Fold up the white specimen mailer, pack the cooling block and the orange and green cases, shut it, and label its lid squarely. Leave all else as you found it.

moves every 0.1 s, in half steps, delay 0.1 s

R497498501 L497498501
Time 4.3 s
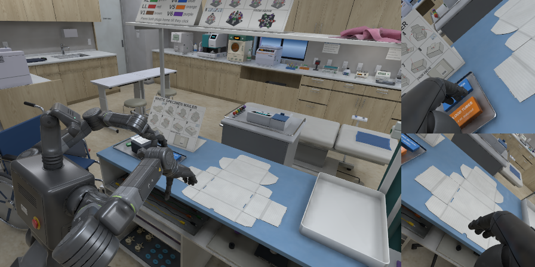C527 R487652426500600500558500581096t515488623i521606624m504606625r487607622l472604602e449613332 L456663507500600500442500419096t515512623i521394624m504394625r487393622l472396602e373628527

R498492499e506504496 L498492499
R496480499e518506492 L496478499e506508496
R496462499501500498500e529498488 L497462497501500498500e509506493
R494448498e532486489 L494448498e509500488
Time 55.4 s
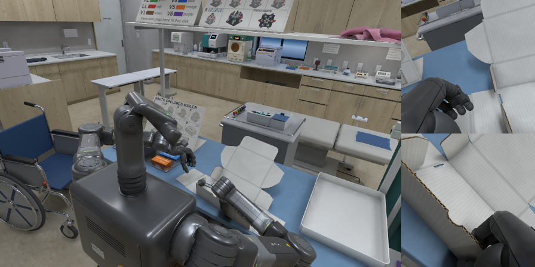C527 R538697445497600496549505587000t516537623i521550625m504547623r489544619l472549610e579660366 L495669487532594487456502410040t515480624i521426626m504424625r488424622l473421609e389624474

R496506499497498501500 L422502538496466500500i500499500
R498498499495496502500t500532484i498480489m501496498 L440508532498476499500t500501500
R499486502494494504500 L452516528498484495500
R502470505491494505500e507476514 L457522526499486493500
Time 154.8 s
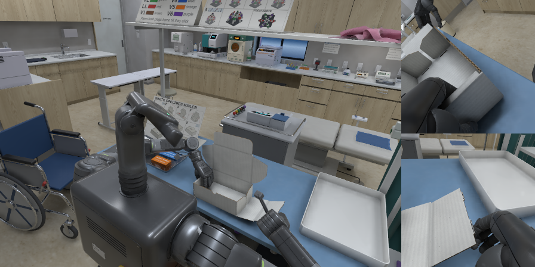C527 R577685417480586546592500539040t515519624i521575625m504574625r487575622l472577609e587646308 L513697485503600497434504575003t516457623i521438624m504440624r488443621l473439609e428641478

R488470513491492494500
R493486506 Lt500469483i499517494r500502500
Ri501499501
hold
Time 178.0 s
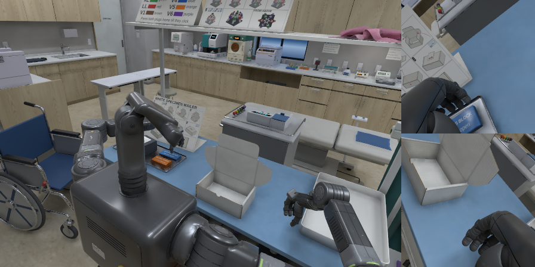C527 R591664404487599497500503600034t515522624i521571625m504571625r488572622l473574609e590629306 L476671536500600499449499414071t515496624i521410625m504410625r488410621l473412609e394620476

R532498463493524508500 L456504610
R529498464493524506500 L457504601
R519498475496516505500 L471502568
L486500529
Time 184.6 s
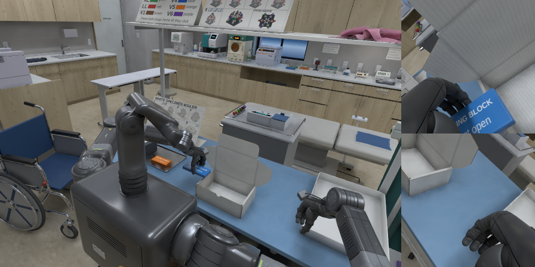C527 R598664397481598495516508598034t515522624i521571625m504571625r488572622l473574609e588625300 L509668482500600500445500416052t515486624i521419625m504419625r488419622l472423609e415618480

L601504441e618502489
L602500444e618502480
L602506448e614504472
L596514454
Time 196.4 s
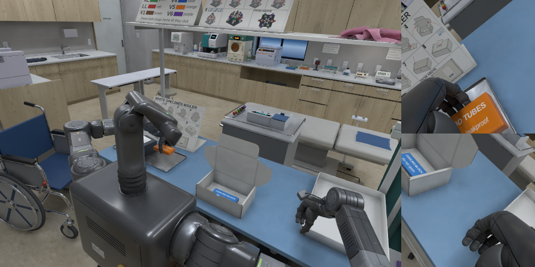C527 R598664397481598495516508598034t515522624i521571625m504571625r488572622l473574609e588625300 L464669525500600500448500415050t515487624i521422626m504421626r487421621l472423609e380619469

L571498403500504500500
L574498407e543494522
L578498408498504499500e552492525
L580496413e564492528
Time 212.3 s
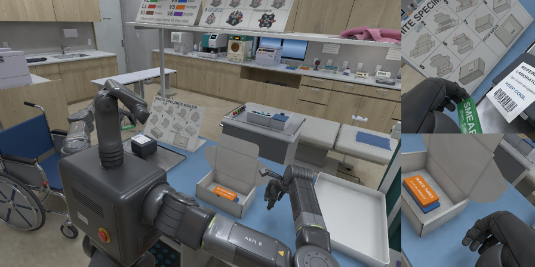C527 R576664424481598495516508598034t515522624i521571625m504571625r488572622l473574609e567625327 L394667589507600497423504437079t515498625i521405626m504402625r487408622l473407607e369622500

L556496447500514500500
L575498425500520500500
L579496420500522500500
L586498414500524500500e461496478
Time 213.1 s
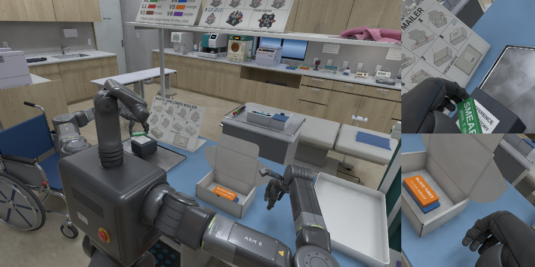C527 R576664424481598495516508598034t515522624i521571625m504571625r488572622l473574609e567625327 L419667565506600496410503456079t515498625i521405626m504402625r487408622l473407607e354623493

L587496416500522500500e507500505
L587498416498524499500e510502506
L585498416498524499500e517500511
L585498416498524499500e521502513
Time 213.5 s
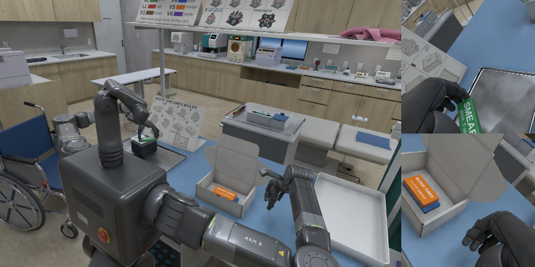C527 R576664424481598495516508598034t515522624i521571625m504571625r488572622l473574609e567625327 L438667547505600495404503473079t515498625i521405626m504402625r487408622l473407607e356623494

L585498416500524500500e526500515
L585498416500524500500e537498521
L585498416500524500500
L584500415498524499500
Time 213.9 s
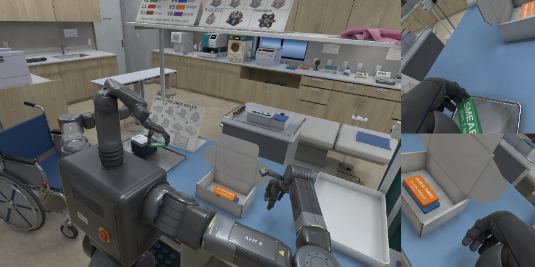C527 R576664424481598495516508598034t515522624i521571625m504571625r488572622l473574609e567626327 L455667531504600494401503488079t515498625i521405626m504402625r487408622l473407607e362623497

L582496414499524497500
L582498414501524498500
L582498414501524498500
L582498412500524500500e573498523
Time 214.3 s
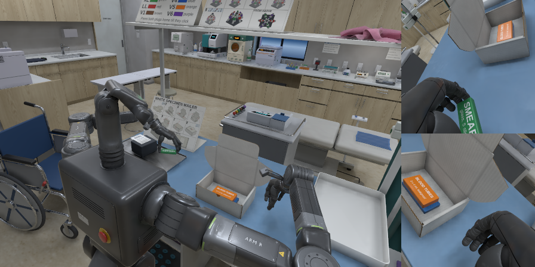C527 R576664424481598495516508598034t515522624i521571625m504571625r488572622l473574609e567626327 L471666515503600493400503504079t515498625i521405626m504402625r487408622l473407607e373624502

L584498413498524499500e580498521
L585498416500524500500e585496519
L586500420500522500500e591500515
L587498423500520500500e595500510
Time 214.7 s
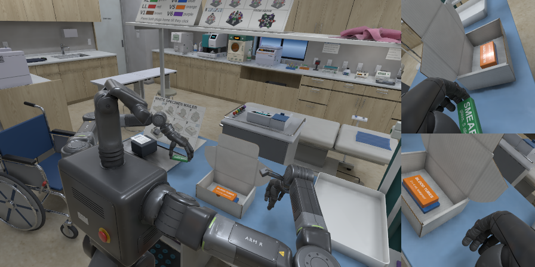C527 R576664424481598495516508598034t515522624i521571625m504571625r488572622l473574609e567625327 L488667499501600493402503520079t515498625i521405626m504402625r487408622l473407607e389624506

L591498424499520497500e602500504
L594500428499518497500
L598500433501518498500
L601504437500516500500
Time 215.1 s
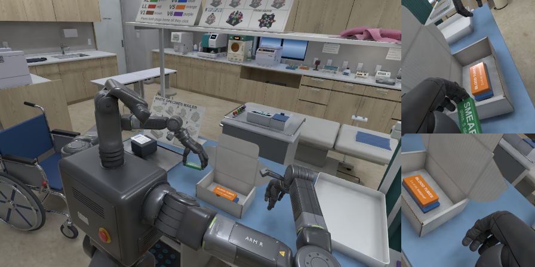C527 R576664424481598495516508598034t515522624i521571625m504571625r488572622l473574609e567625327 L504667486501600492405503531079t515498625i521405626m504402625r487408622l473407607e404624507

L600506443500516500500
L602510444501514498500e615506466
L601516448501512498500e611506458
L586530457501508498500e590514458
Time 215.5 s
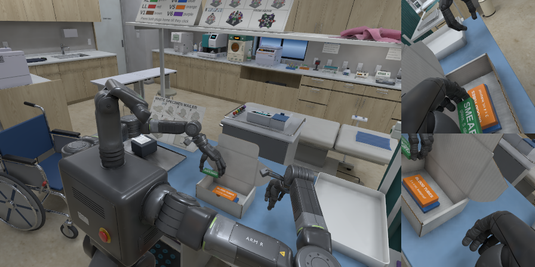C527 R577664424481598495516508598034t515522624i521571625m504571625r488572622l473574609e567625327 L525668475499600492409503541079t515498625i521405626m504402625r487408622l473407607e427625502

L562546469e566526464
L539562483e541534473
L525570491e529540477
L515562495501500498500e517534483
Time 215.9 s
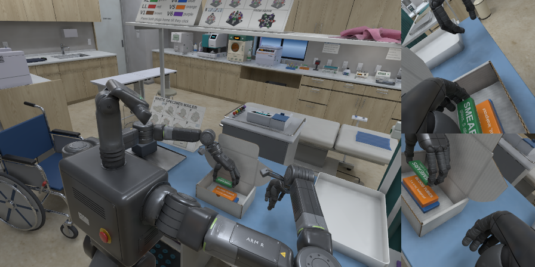C527 R577664424481598495516508598034t515522624i521571625m504571625r488572622l473574609e567625327 L539677468499600492411503545079t515498625i521405626m504402625r487408622l473407607e441629496

L506544496
L498526499
L498514499t501478500l500502501
Lt500490501i500507501m500504501l500500501
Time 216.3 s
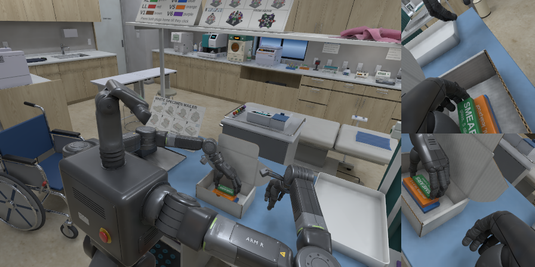C527 R576664424481598495516508598034t515522624i521571625m504571625r488572622l473574609e567626327 L541687468500600492411503545079t515498625i521405626m504402625r487408622l473407607e443635493

Lt500501500i500499500m500499500
Lr500499500l500498499
L496498500t500501500i500498500m500498500r500498500l500497499
Lt500501500i500498500m500498500r500497500l500495498
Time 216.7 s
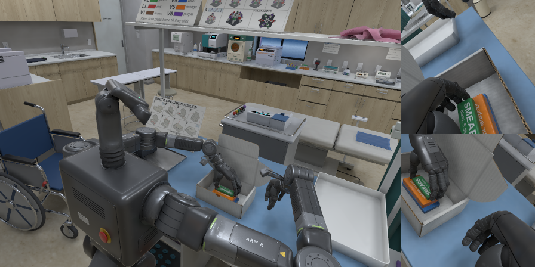C527 R576664424481598495516508598034t515522624i521571625m504571625r488572622l473574609e567625327 L541688468500600492411503545083t515500625i521404626m504401626r487408622l473408608e443635493

Lt500503500i500497500m500497500r500496500l500495498
L498498499t500506500i500496500m500496500r500491500l499494497
Lt500506500m500498500l499493497
hold
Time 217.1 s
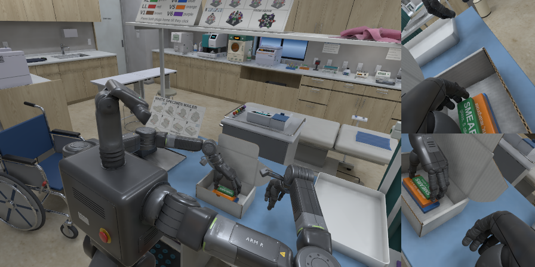C527 R576664424481598495516508598034t515522624i521571625m504571625r488572622l473574609e567625327 L541688468500600492411503545091t514504625i521399626m504398626r487402622l473403606e443635493

Lt501502500l500497498
hold
hold
Ll500502501
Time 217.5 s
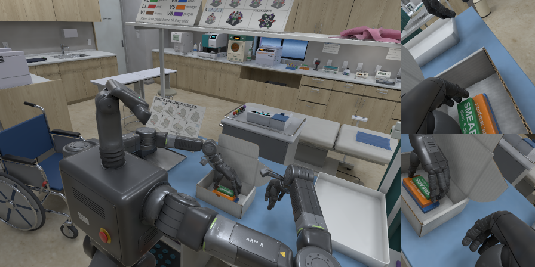C527 R576664424481598495516508598034t515522624i521571625m504571625r488572622l473574609e567625327 L541688468500600492411503545096t515509624i521398626m504397626r487397622l472398603e443635493

hold
hold
Ll500501501
hold
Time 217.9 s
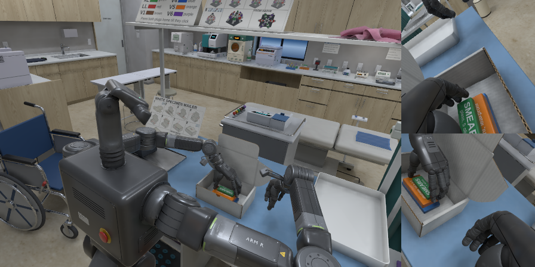C527 R576664424481598495516508598034t515522624i521571625m504571625r488572622l473574609e567625327 L541688468500600492411503545096t515508624i521398626m504397626r487397622l473400604e443635493

Ll500499500
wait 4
L496498500
L494498500
hold
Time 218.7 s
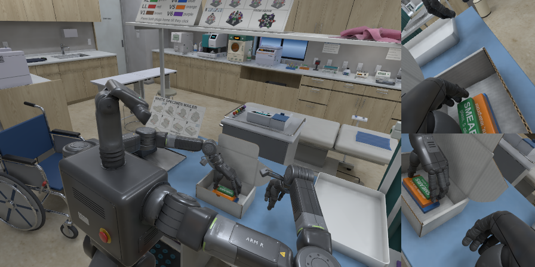C527 R576664424481598495516508598034t515522624i521571625m504571625r488572622l473574609e567625327 L541688468500600492411503545096t515508624i521398626m504397626r487397622l473400604e443635493

hold
hold
L496466499
L493434495500498500500
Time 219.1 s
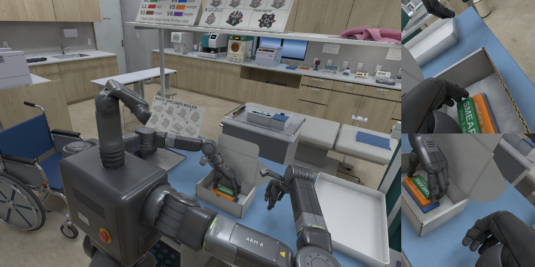C527 R576664424481598495516508598034t515522624i521571625m504571625r488572622l473574609e567625327 L541688468500600492411503545096t515508624i521398626m504397626r487397622l473400604e443636493

L491416494500488500500
L488424493500476500500e485442516
L485434494500468500500
L485440494500464500500t500497500m500502500r500502500l500502501
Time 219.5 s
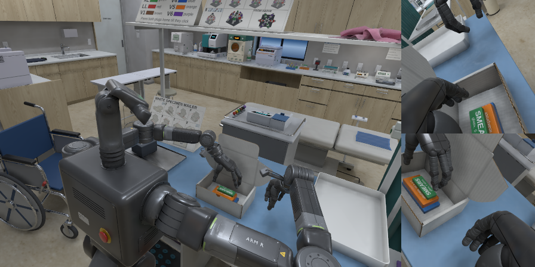C527 R576664424481598495516508598034t515522624i521571625m504571625r488572622l473574609e567625327 L539674467500600493407503536096t515508624i521398626m504397626r487397622l473400604e441628496

L483438495498460499500t500491500i500506500m500508500r500507500l500507503
L481428494497458501500t499488500i500510500m500511500r500511500l500510504
L478424496495458502500t499489500i500510500m500511500r500511500l500512503
L475426497492458503500t500488500i500509500m500511500r500511500l499512501e485432500
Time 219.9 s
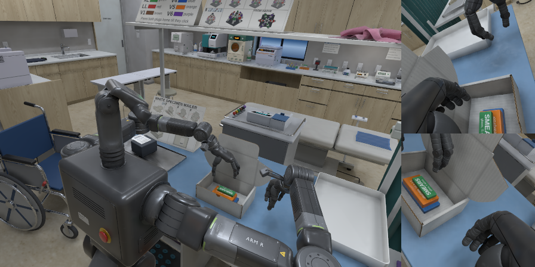C527 R576664424481598495516508598034t515522624i521571625m504571625r488572622l473574609e567625327 L536660466502600492400503507073t515496624i521408626m504408626r487408622l474414610e436614498

L474428500492458503500t500488500i500510500m500512500r500511500e484436498
L473428502492458503500t500489500i500509500m500512500r500511500l499504498
L473430502493458501500t500490500i500509500m500512500r500512500l500506499
L472432506495458502500t500491500i500511500m500511500r500511500l500504500
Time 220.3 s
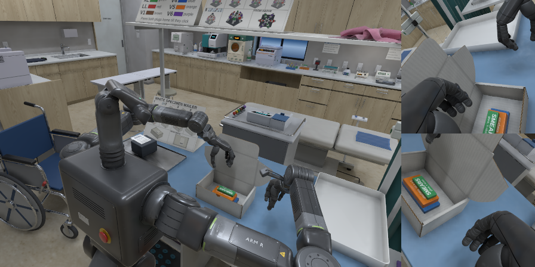C527 R576664424481598495516508598034t515522624i521571625m504571625r488572622l473574609e567626327 L532648466503599488402501482049t515484625i521419626m504421626r487421622l473422609e433605498

L471434508496458500500t500498500i500511500m500506500r500506500l500505500
L468434509496458500500t500497500m500504500r500503500
L468436511496456499500t500497499i500503499m500502499e481446488
L467436513496456499500t501488497i500506498m500504498e480444486
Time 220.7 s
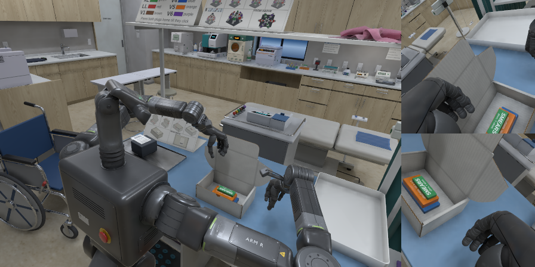C527 R576664424481598495516508598034t515522624i521571625m504571625r488572622l473574609e567626327 L527636467507599486411500455033t515478625i521430626m504430626r487429622l473428609e429595497

L466438515496458499500t500499500i500501500m500501500
L464442516496458499500t500502501i500499501m500499501
L463442517497458497500i500497501m500498501
L462446519497460497500i500499500
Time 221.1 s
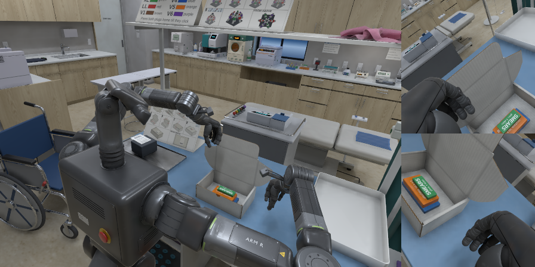C527 R576664424481598495516508598034t515522624i521571625m504571625r488572622l473574609e567626327 L521624470513598486427500431028t515475624i521432626m504431625r487430622l473428609e425586495

L473464513497474497500
L487484506
L497498501500498500500
L500498500
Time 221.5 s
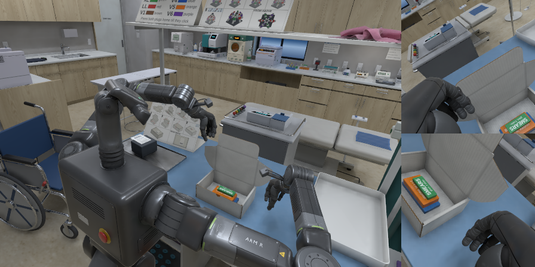C527 R576664424481598495516508598034t515522624i521571625m504571625r488572622l473574609e567626327 L517618472517598487439500421030t515476624i521431626m504431625r487430622l473428609e422581494

hold
B500497500
B499487500
B499473500
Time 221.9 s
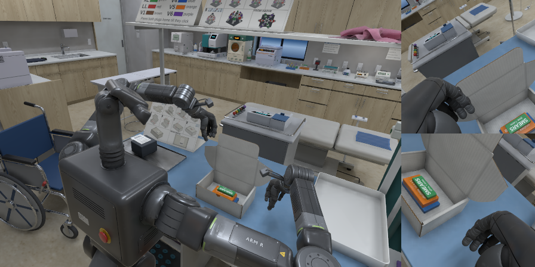C527 R577664424482598495516508598034t515522624i521571625m504571625r488572622l473574609e567626327 L517618472517598487439500421030t515476624i521431626m504431625r487430622l473428609e422581493

B498461501
B498454501
B497452500
B497457500
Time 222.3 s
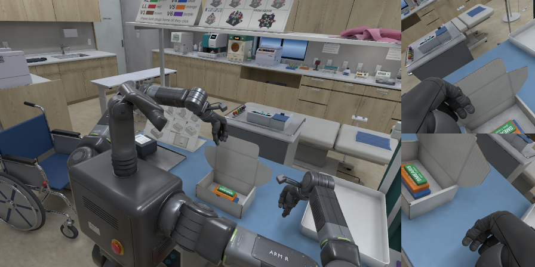C527 R590664414481598495516508598034t515522624i521571625m504571625r488572622l473574609e578625319 L531618461516598488439500421030t515476624i521431626m504431625r487430622l473428609e434581484

B498467500
B499481500
hold
hold
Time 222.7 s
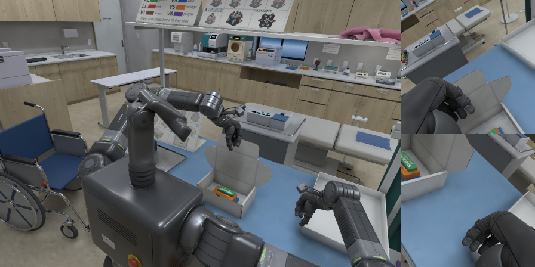C527 R600664406481598495516508598034t515522624i521571625m504571625r488572622l473574609e591626310 L541618454516598488439500421030t515476624i521431626m504431625r487430622l473428609e444581476

hold
hold
hold
hold
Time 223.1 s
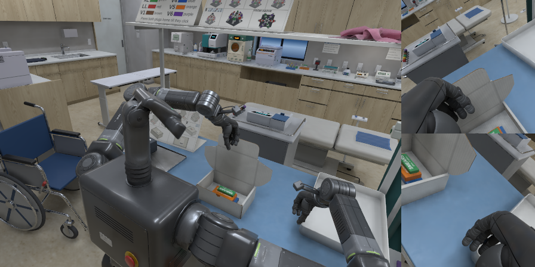C527 R599664407481598495515508598034t515522624i521571625m504571625r488572622l473574609e590625310 L540618455516598487439500421030t515476624i521431626m504431625r487430622l473428609e445581476

hold
hold
hold
hold
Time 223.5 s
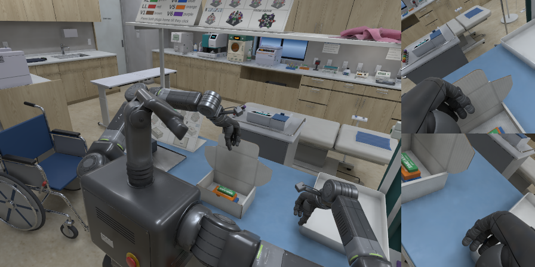C527 R599664406481598495516508598034t515522624i521571625m504571625r488572622l473574609e590626310 L540618455516598488439500421030t515476624i521431626m504431625r487430622l473428609e445581476

hold
R488486540505514504500t500495500i500505500m500505500r500505500l500505500 L520498530
R477476584510530508500t500492500i500508500m500508500r500508500l500508500 L540498561
R470468617513538512500 L555502584
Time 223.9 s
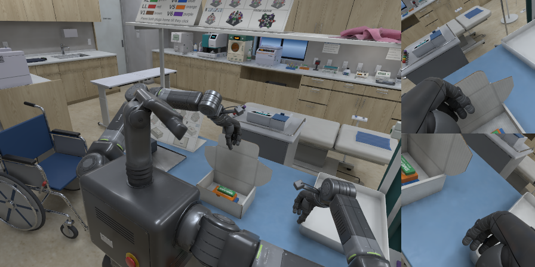C527 R597662413478598499524506597042t515518624i521576625m504576625r488576622l473579609e592629315 L544618459516598488439500421030t515476624i521431626m504431625r487430622l473428609e447583476

R473472621513540512500 L556504587
R476474620511538511500 L554504582500500500500e536520495
R481476617512536509500 L548504573e538516491
R494480616510530508500 L540506557500500500500e532514491
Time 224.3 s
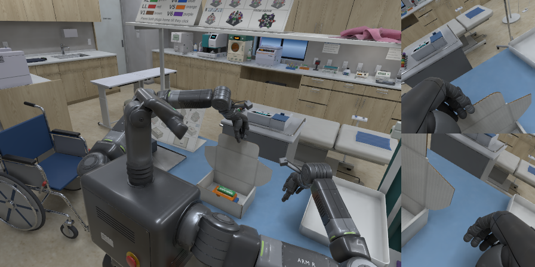C527 R593658434473596510544503590049t515515624i521579625m504579625r488580622l473582609e595635329 L553619474516598487439499421030t515476624i521431626m504431625r487430622l473428609e452586476

R507486613509524506500 L528510543t500497500i500503500m500503500r500503500l500503500
R522494597 L516516526t500493498i500504499m500502499
R528504576 L504528510t500498500i500502500m500502500l500502500
R534510561 L498538499501500498500t500493498i500504499m500502499l500501500
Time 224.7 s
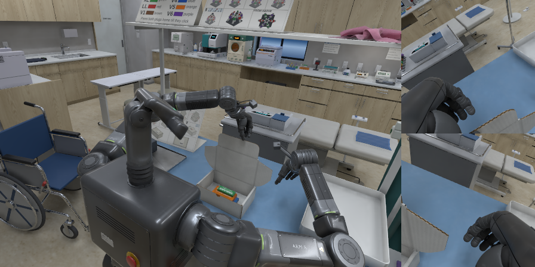C527 R595656455471594518556501583049t515515624i521579625m504579625r488580622l473582609e596639350 L559622482515598486438499421023t515471624i521434625m504433625r487432622l473430609e457589475

R533514556 L495548496t500502501i500499500m500501500
R532520556 L496556499t500502501i500499500
R527520556 L496558499t500502501i500501501m500502501r500504500l500503500
R512512541 L496542500t500496500i500503500m500504500r500506500l500505500
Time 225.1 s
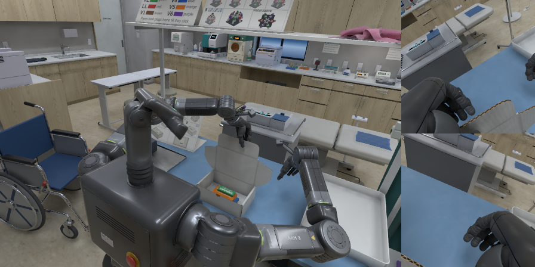C527 R602660466471594518556501583049t515515624i521579625m504579625r488580622l473582609e594640362 L559632481516598487438499421023t515472624i521434625m504434625r487433622l473431609e456593477

R495504524502502501500e497496518 L496518499t500495500i500505500m500505500r500506500l500505500
R480498512504502501500 L496502499t500496500i500505500m500505500r500506500l500505500
R475496509503500503500 Lt500496500i500505500m500505500r500506500l500505500
R471496514505500504500 Lt500496500i500505500m500505500r500506499l500505500
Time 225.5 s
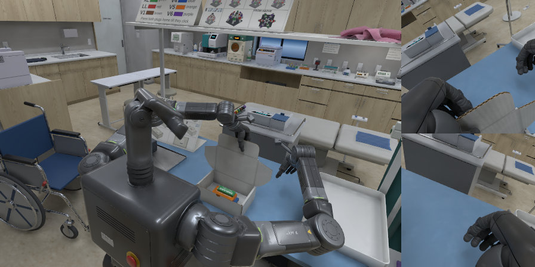C527 R601661471470593519556501583049t515515624i521579625m504579625r488580622l473582609e593640367 L559636481516598487438499421013t515467624i521440626m504440625r487441622l473437609e456596479

R472498517504500506500 Lt500496500i500505500m500505500r500506499l500505500
R472498517 Lt500495500i500505500m500505500r500505500l500505500
R476498512503500503500 Lt500495500i500506500m500505500l500505500
R479498509 L496500499t500495500m500504500r500502500l500504500
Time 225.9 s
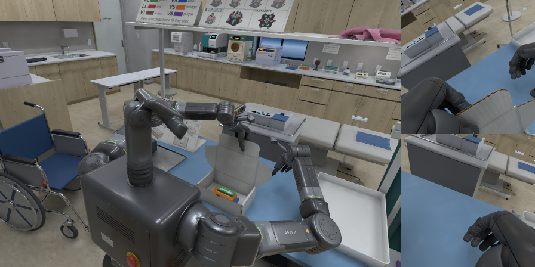C527 R596661475467592521556501583049t515515624i521579625m504579625r488580622l473582609e592641369 L559636482516598487438499421001t515462625i521446626m504447626r487448622l473445609e456596479

R487498506501500503500 Lt500492497i499504498m500502499r500504500l500505500e501494498
R492496503 L496504499t502478490i499511494m501504497
L498506499t504466481i498518490m501508494r501505498
R496498500 Lt505464480i498519490m501509495r502507496
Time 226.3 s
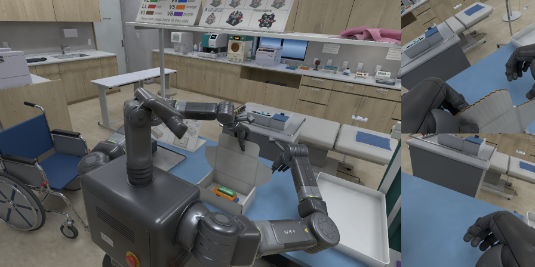C527 R594661476466591522556501583049t515515624i521579625m504579625r488580622l473582609e591641370 L559637481516598487438500421000t515460624i521447625m504448625r487449623l473449609e456596478

Li497520490r502508496l500501500
Lr501506497
hold
Ll501502499
hold
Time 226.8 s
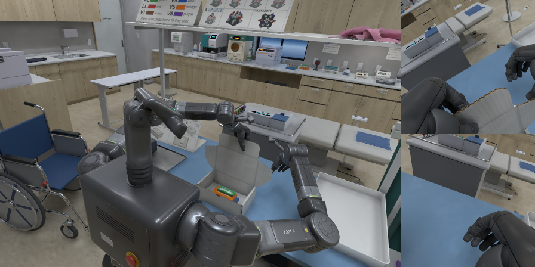C527 R594661476466591522556501583049t515515624i521579625m504579625r488580622l473582609e591642370 L559637482516598487438500421000t516460624i522448625m505448624r487450622l472450610e456596478

hold
R496496499 L496502499
hold
hold
hold
